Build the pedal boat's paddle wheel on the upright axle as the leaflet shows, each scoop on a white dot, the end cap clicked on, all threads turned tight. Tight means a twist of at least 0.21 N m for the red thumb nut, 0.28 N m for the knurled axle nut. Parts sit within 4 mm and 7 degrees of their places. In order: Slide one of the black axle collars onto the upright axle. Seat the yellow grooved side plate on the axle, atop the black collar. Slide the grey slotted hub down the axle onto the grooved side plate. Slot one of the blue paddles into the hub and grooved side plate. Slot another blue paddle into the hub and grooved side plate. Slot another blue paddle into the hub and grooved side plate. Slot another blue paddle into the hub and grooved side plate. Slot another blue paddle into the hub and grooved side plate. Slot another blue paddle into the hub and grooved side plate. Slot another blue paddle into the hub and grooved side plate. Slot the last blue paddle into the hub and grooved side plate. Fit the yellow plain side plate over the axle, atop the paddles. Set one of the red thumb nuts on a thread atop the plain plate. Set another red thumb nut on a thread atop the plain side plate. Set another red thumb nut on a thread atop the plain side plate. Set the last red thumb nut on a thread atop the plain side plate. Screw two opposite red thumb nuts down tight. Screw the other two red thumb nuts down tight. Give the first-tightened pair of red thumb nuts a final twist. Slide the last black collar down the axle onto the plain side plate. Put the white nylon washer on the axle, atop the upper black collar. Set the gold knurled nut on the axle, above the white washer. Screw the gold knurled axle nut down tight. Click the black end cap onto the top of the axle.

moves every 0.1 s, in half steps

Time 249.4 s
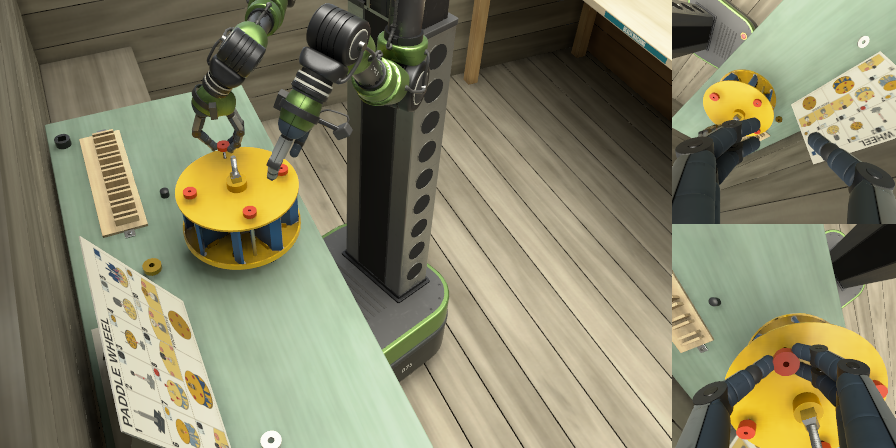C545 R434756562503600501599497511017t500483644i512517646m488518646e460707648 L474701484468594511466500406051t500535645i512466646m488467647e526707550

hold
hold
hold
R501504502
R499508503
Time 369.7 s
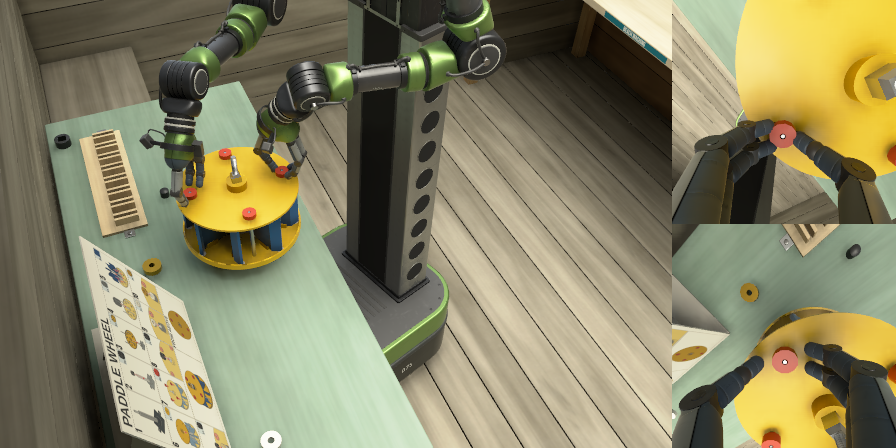C545 R420760529500600500519500598043t500469645i512530646m488530647e454706627 L467761548501600500408501539017t500517644i512481646m488486645e565700569

L499498503502578504500i500517493m500511495
Li500520492m500509496
hold
hold
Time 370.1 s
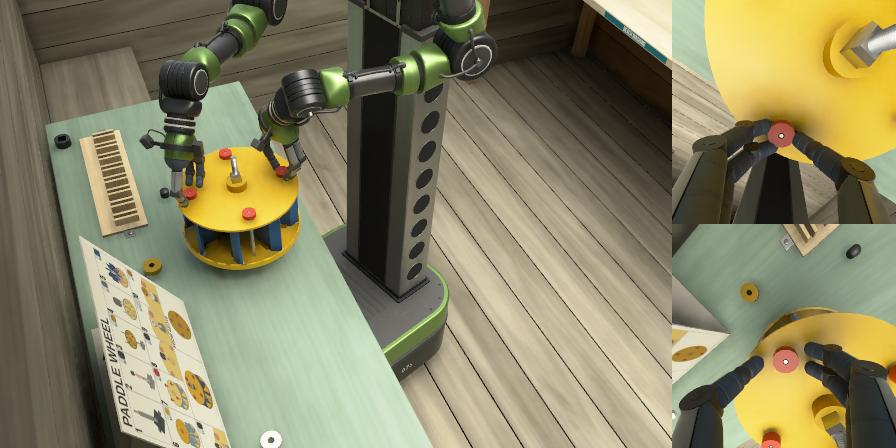C545 R420760529500600500519500598043t500469645i512530646m488530647e454706627 L467761548500600500420500561017t500517644i512479646m488487645e561702571

hold
L498498501500508500500
L498498501500540500500
L499498503500574500500
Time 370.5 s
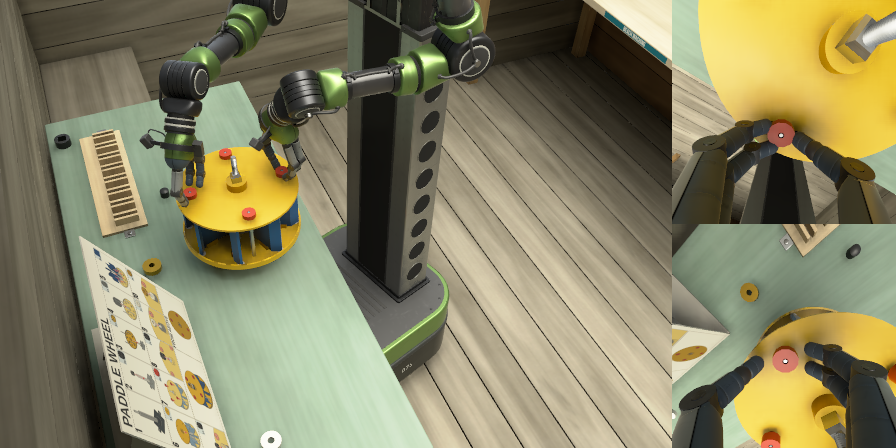C545 R420760529500600500520500598043t500469645i512530646m488530647e454706627 L467761548500600500427500569016t500516644i512479646m488488644e559702570

L498498501500602500500
L496498500501608502500t500483493i500524491m500506498
L495496498501582502500i500526490
hold
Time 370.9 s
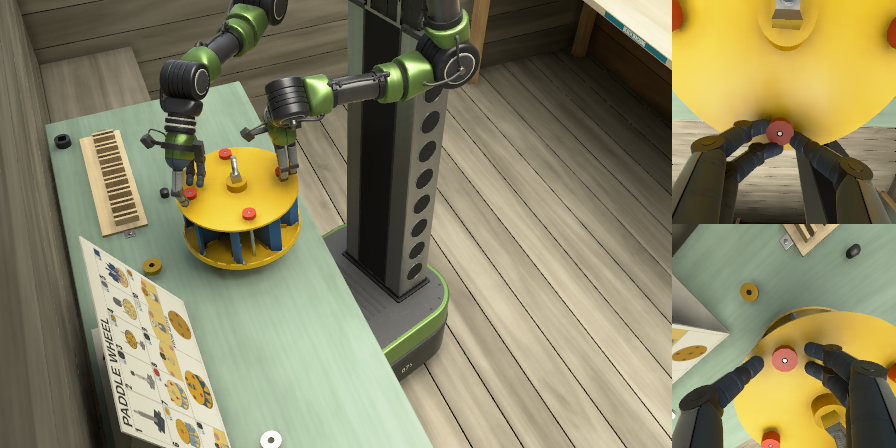C545 R420760529500600500519500598043t500469645i512530646m488530647e454706627 L468761548500600500471500596012t500514643i512477647m488493643e552705568

L490496498i500528489m500501500
hold
hold
R499500503500456500500t500503500i500496500m500496500 Lt500488495i500521492m500500499
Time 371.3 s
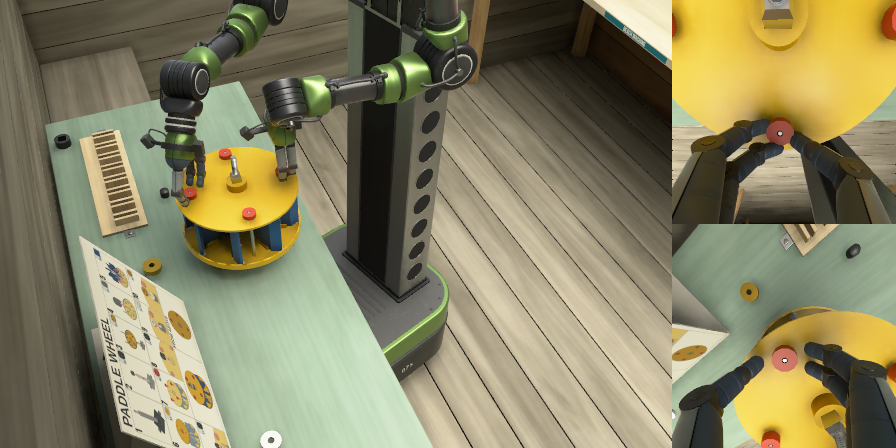C545 R420760529500600500519500598043t500469645i512530646m488530647e454706627 L468761548500600500474500597012t500514643i512477647m488493643e550705567

R499502503502412499500t500505499m500496499 Lt500496499i500508498m500500499
R496502502500376500500t500503500i500497500m500497500 L488494499t500501500i500499500m500499500
R498500501499366498500t500506499i500496499m500496499 L488490499t500502500i500498500m500498500
R498500501497362499500t500511497i500492498m500491498 Lt500503500i500498500m500496501
